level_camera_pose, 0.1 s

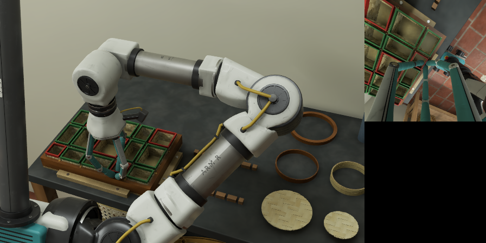R -195 870 810, 0 100 2, -37 2 -93, 5, tips 0 -11 199, 7 5 199, -6 5 199. Base. Camera 920, -3 66 75, 100 4 0
R451717452500600502463502407005t500500500i500500500m500500500 B500500500

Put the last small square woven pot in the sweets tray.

R451710452500600502463502407011t500498500i502502500m498502500
